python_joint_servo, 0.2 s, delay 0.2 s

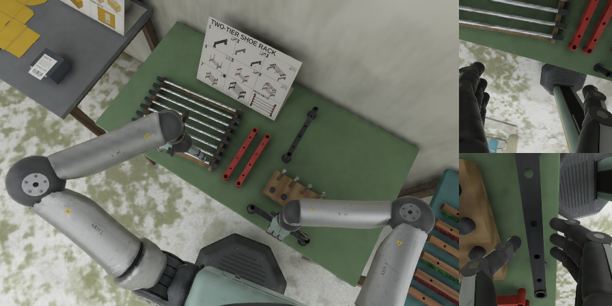R joints 97 12 -119 124 -62 -9 29, 341 -42 73, 0 0 -100, -98 20 0, 39, tips 0 -29 145, 23 27 147, 0 27 147, -23 27 147. L joints -21 129 23 122 -66 28 -126, 429 363 301, -1 0 -100, 0 -100 0, 126, tips 0 76 145, 23 -74 147, 0 -74 147, -23 -74 147. Torso joints 753. Base. Camera 211 101 1260, 27 11 -96, 35 -94 -1
right.servo_j([1.700, 0.209, -2.085, 2.157, -1.087, -0.153, 0.505])
right.gripper.move(0.039)
right.move_thumb(0.000, -0.029, 0.145)
right.move_index(0.023, 0.027, 0.147)
right.move_middle(0.000, 0.027, 0.147)
right.move_ring(-0.023, 0.027, 0.147)
left.servo_j([-0.371, 2.259, 0.399, 2.136, -1.154, 0.490, -2.204])
left.gripper.move(0.126)
left.move_thumb(0.000, 0.076, 0.145)
left.move_index(0.023, -0.074, 0.147)
left.move_middle(0.000, -0.074, 0.147)
left.move_ring(-0.023, -0.074, 0.147)
torso.move(0.753)
base.move(0.000, 0.000, 0.000)

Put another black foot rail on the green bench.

right.servo_j([1.682, 0.205, -2.096, 2.144, -1.080, -0.172, 0.494])
right.gripper.move(0.025)
right.move_thumb(0.000, -0.022, 0.145)
right.move_index(0.023, 0.018, 0.147)
right.move_middle(0.000, 0.020, 0.147)
right.move_ring(-0.023, 0.020, 0.147)
